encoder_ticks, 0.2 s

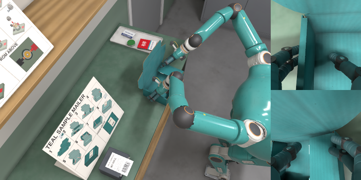R joints 147 74 -104 116 -102 48 6, 598 -97 100, 59 31 -75, -9 -89 -45, 53, tips 0 -36 146, 12 36 147, -12 32 144. L joints 146 55 -108 107 -101 67 -14, 599 96 26, 50 8 -86, -13 -98 -16, 49, tips 0 34 145, 12 -33 147, -12 -33 147. Torso joints 303. Base. Camera 338 827 1199, 26 -51 -82, -91 -41 -4
3722,2894,863,3372,888,2590,2120,53,0,-36,146,12,36,147,-12,32,144,3704,2679,820,3269,894,2815,1887,49,0,34,145,12,-33,147,-12,-33,147,303,0,0,2048

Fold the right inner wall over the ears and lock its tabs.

3686,2909,854,3364,899,2529,2049,72,0,-36,146,12,36,147,-12,70,145,3695,2666,813,3259,895,2817,1879,59,0,44,147,12,-33,146,-12,-33,147,302,0,0,2048
